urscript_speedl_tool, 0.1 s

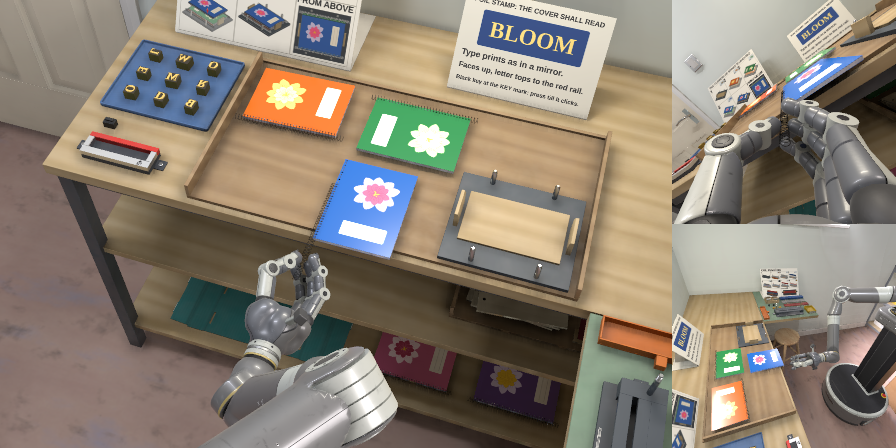R -77 1283 842, 31 0 95, 74 63 -25, 8, tips 0 -16 175, 30 5 176, 0 15 179, -30 6 176. Base. Camera 1303, -1 81 59, 100 1 0

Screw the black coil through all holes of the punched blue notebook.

speedl(in_tool([0.003, -0.005, 0.006, 0.03, 0.01, 2.01]), a=5)
rq_move(255)
set_thumb([0.000, 0.000, 0.000])
set_index([0.000, 0.000, 0.000])
set_middle([0.000, -0.012, -0.009])
set_ring([0.000, 0.000, 0.000])
set_base([0.000, 0.000, 0.00])
